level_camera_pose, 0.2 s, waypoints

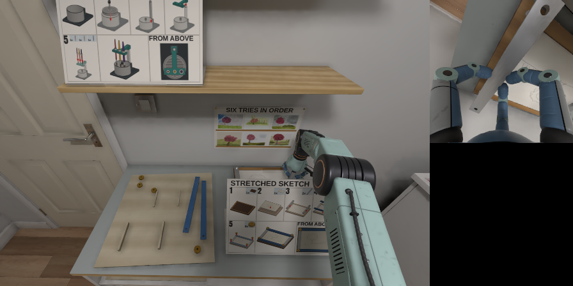R 383 710 600, 0 100 0, -100 0 0, 21, tips 0 -25 133, 11 10 130, -12 10 130. Base. Camera 771, 0 63 78, 100 0 0
R596678400500600500400500500021t500500500i500500500m500500500 B500500500

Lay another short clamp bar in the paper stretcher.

R597679400500600501400500500006t500506497i500496499m500497499
